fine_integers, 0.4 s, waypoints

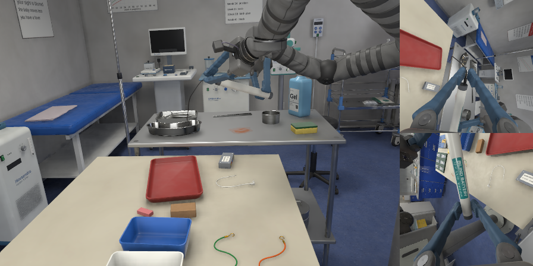R 497 99 279, -39 65 -65, 68 -27 -68, 24. L 611 243 346, 87 -19 -46, 29 -56 77, 5. Camera 76 1056 492, 55 -77 -32, -82 -57 -5
49721,9873,27880,-19960,-10927,427,2361,61072,24294,34641,20603,9262,10976,540

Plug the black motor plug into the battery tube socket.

49726,9861,27922,-19944,-10925,391,0,60454,23559,34320,20621,9249,10964,0
